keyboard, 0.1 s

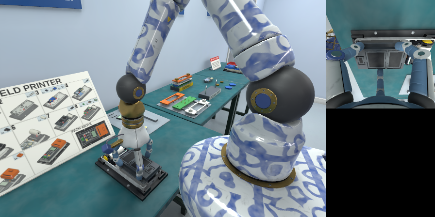R -82 410 417, -2 100 0, -37 0 93, 85, tips 0 -51 146, 41 21 146, -48 27 146. Base. Camera 469, 1 45 89, 100 -2 0

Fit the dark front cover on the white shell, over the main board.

> a1 f1 s1 x15
